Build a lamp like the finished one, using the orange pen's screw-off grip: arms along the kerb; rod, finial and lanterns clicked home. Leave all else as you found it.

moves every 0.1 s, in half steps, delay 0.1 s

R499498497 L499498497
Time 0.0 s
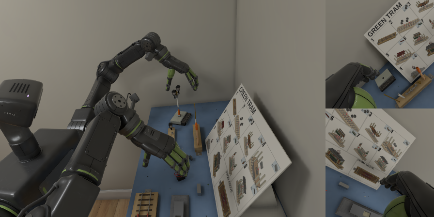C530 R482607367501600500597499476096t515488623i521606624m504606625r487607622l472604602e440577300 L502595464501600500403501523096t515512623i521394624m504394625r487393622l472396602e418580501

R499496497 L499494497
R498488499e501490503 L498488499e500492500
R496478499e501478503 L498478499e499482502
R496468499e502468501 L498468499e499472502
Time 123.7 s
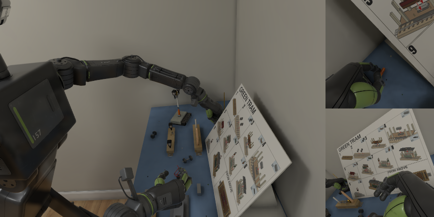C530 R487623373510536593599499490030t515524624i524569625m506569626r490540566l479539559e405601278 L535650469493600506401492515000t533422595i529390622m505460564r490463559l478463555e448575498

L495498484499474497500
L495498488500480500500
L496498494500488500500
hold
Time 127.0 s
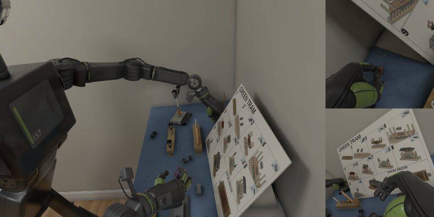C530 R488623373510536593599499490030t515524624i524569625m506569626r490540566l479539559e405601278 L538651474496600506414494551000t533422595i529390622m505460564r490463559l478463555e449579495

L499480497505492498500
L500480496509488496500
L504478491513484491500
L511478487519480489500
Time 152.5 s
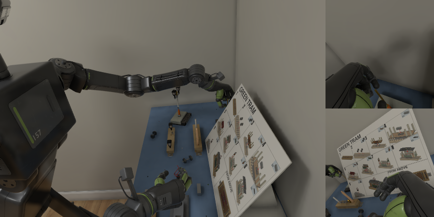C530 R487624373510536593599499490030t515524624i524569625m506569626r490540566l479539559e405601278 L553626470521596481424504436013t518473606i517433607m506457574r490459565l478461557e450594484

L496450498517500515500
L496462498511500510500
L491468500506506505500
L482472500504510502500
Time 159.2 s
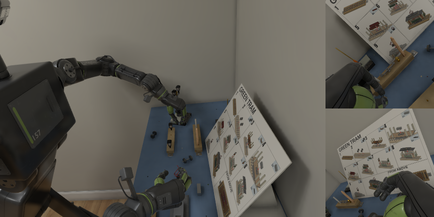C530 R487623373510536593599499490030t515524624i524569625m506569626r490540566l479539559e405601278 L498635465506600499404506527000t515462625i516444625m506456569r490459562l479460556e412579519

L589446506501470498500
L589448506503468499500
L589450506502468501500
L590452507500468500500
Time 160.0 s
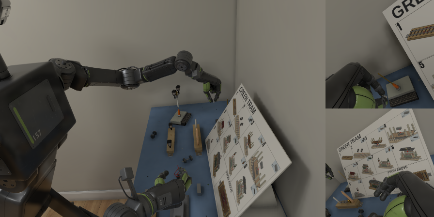C530 R487623373510536593599499490030t515524624i524569625m506569626r490540566l479539559e405601278 L539614469504600501402504481000t515462625i516444625m506456569r490459562l479460555e445589494

L555488507501488498500
L533500505502494496500
L514504503
hold
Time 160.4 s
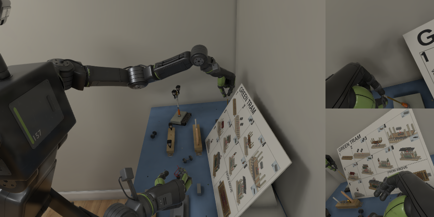C530 R488624373510535593599499490030t515524624i524569625m506569626r490540566l479539559e405601278 L552612469504600501404504472000t515462625i516444625m506456569r490459562l479460555e455585483

hold
hold
L497502501499500502500
L497504501498500504500
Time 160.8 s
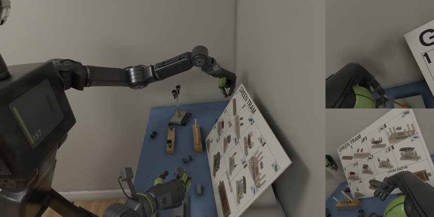C530 R487623373510536593599499490030t515524624i524569625m506569626r490540566l479539559e405601278 L552612470505600502404505472000t515462625i516444625m506456569r490459562l479460555e455585483

L498504499498500504500
L496504498
L496504500
L497504501
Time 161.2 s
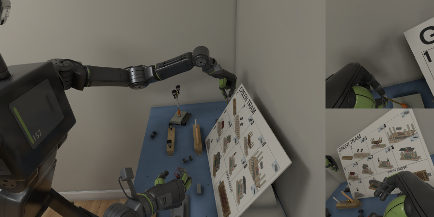C530 R487623373510536593599499490030t515524624i524569625m506569626r490540566l479539559e405601278 L552613470502600501404503472000t515462625i516444625m506456569r490459562l479460555e455585482

L498504499
L498504499
Lt501495499m500500499r500500499l500500499
hold
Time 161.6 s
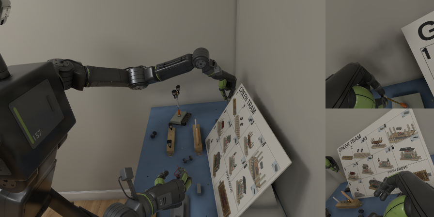C530 R487623373510535593599499490030t515524624i524569625m506569626r490540566l479539559e405601278 L552615470503600501404503472000t515462625i516444625m506456569r490459562l479460555e455585482

L496498498
hold
L497500501
L497508501
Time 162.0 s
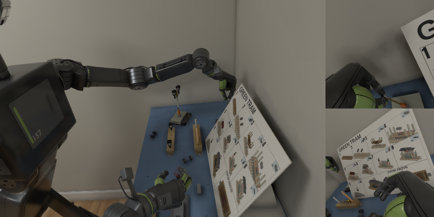C530 R487623373510535593599499490030t515524624i524569625m506569626r490540566l479539559e405601278 L552615470503600501404503472000t515462625i516444625m506456568r490459561l479460555e455585482

L497518501497500501500
L497522501490500497500
L496524503483500494500
L496528504475500492500
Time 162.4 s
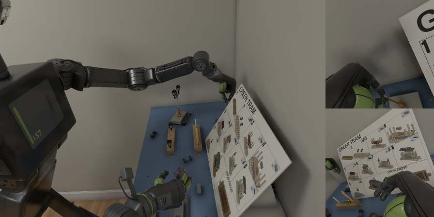C530 R487623373510535593599499490030t515524624i524569625m506569626r490540566l479539559e405601278 L552619470503600497404502472000t515462625i516444625m506456568r490459561l479460555e454587483

L496536504470500492500e479520516
L496538504470500492500
L497534505471500490500
L496528503477500493500
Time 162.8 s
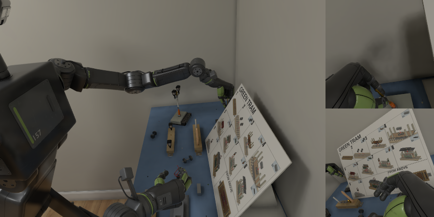C530 R487623373510536593599499490030t515524624i524569625m506569626r490540566l479539559e405601278 L552627470509597477404502472000t515462625i516444625m506456568r490459561l479460555e449592486

L497522501485500495500
L498522499
L496522498
L496516498
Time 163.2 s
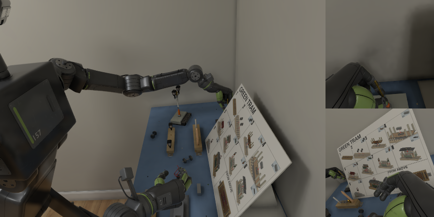C530 R487623373510536593599499490030t515524624i524569625m506569626r490540566l479539559e405601278 L552633471513593465404502471000t515462625i516444625m506456568r490459561l479460555e446596487

L498510499
L498504499
hold
hold
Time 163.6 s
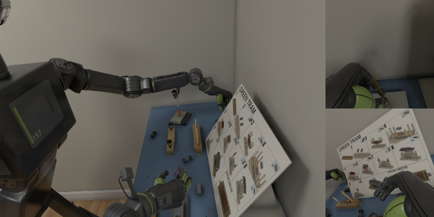C530 R487623373510536593599499490030t515524624i524569625m506569626r490540566l479539559e405601278 L552636471513593465404502471000t515462625i516444625m506456568r490459561l479460555e446597486

Lt501497499i500502499
Lt500501500i500501500
Lt500502500i500498500
Lt500504500i500496500
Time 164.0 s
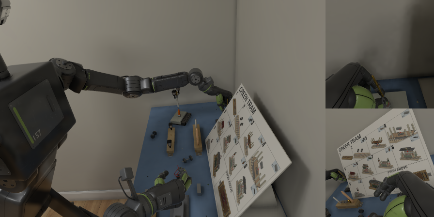C530 R487623373510535593599499490030t515524624i524569625m506569626r490540566l479539559e405601278 L552636471513593465404502471000t515463625i516444625m506456568r490459561l479460555e446597486

Lt500508500i499492500m500500502r500500501l500500501
Lt500506499m500501503r500500502l500501502
Li499497500m500501504r500500504l500501503
Lt500500499r500500504
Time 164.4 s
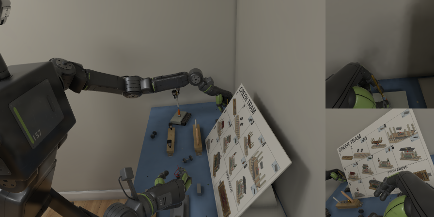C530 R487623373510536593599499490030t515524624i524569625m506569626r490540566l479539559e405601278 L552636471513593465404502471007t515469625i516437625m506456570r490459562l479460556e446597486

Lm500500502r500500502l500500502
Lm500499502r500500502l500500502
L498490499
L496480498
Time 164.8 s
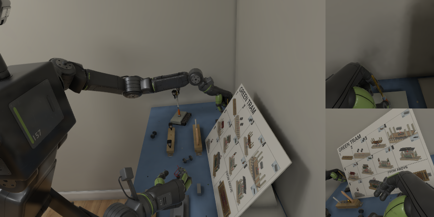C530 R487623373510535593599499490030t515524624i524569625m506569626r490540566l479539559e405601278 L552636471513593465404502471008t515469624i515437625m506457573r491459566l478461559e446597486

L496468498
L498458499502500501500
L499450497508500502500
L498444495518500504500
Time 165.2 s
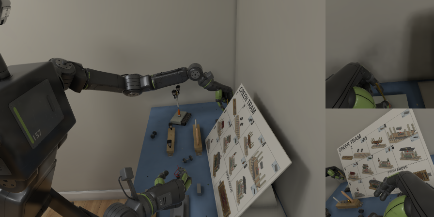C530 R487623373510536593599499490030t515524624i524569625m506569626r490540566l479539559e405601278 L552629471512593467404502471008t515469624i515437625m506456574r490459566l478461559e447595487

L499440493525500508500
L499436493527500509500
L498444495525500508500
L497460496518500504500
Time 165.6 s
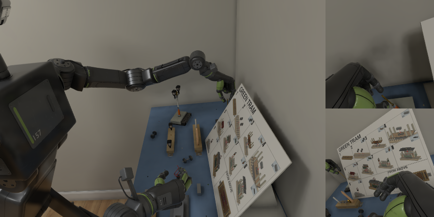C530 R487623373510536593599499490030t515524624i524569625m506569626r490540566l479539559e405601278 L552616470507598484404502471008t515469624i515437625m506456574r490459566l478461559e451588486

L497476496510500503500
hold
L498496499
hold
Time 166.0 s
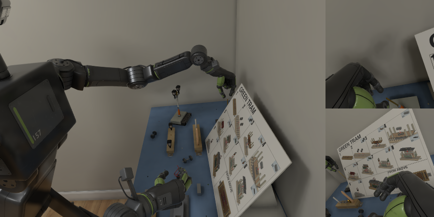C530 R487623373510535593599499490030t515524624i524569625m506569626r490540566l479539559e405601278 L552613470505599491404502471008t515469624i515437625m506456574r490459566l478461559e454585485

hold
L481498497t500505500i500495500
L462498499503504499500
L442484509503506499500
L427468517503510499500e452498561
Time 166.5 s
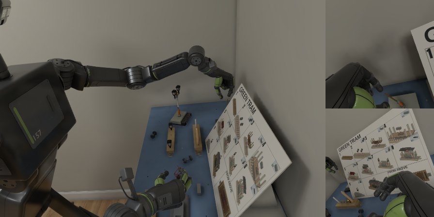C530 R488624373510535593599500490030t515524624i524569625m506569626r490540566l479539559e405601278 L549613470505600492404503473013t515473624i515434625m506456574r490459566l478461559e451587488

L418462517505514498500
L411466512505514498500
L417488496505514498500
L429518480504516500500
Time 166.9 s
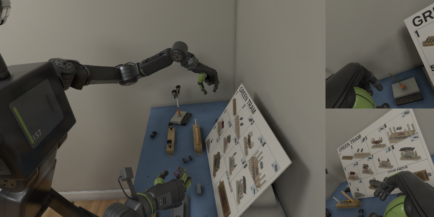C530 R487623373510536593599499490030t515524624i524569625m506569626r490540566l479539559e405601278 L531606474506600495402505481015t515474624i515432625m506456574r490459566l478461559e439586502

L441550466504516500500
L453572461505516498500
L466578465505514498500
L477574475504510500500
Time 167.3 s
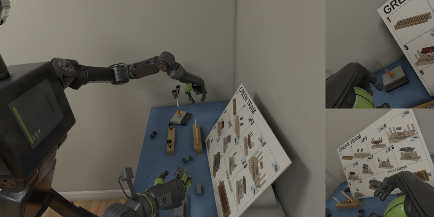C530 R487623373510536593599499490030t515524624i524569625m506569626r490540566l479539559e405601278 L518616468507600498400507493015t515474624i515432625m506456574r490459566l478461559e428588508

L487556485503506499500
L493536492501504498500
L497518496
hold
